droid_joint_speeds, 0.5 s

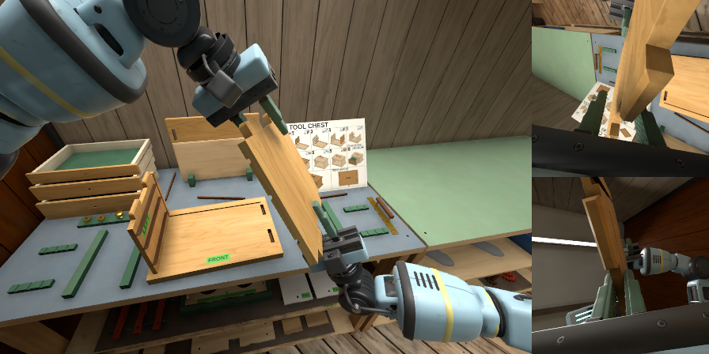R joints 71 41 -95 109 -116 -71 -81, 419 -72 310, 29 51 81, 4 84 -54, 12. L joints 117 27 -69 98 99 -79 -102, 472 8 440, 27 -53 -81, 4 84 -54, 36. Torso joints 490. Base. Head 2 36. Camera 138 3 589, 81 3 -59, 4 -100 0

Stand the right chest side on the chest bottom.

[0.00, 0.00, 0.00, 0.00, 0.00, 0.00, 0.00, 0.98, -0.01, 0.00, 0.00, 0.00, 0.00, 0.00, 0.00, 0.70, 0.000, 0.000, 0.000, 0.000, 0.00, 0.00]
